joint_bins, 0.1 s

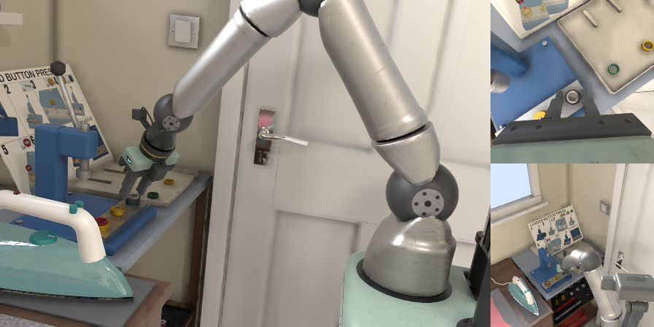R joints -4 29 -13 112 -26 12 47, 606 -108 64, 44 -24 -86, -48 -88 0, 35. Torso joints 494. Base. Camera 193 852 445, 17 -95 -28, -97 -21 11

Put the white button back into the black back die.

134 123 135 128 122 134 132 80 128 128 128 128
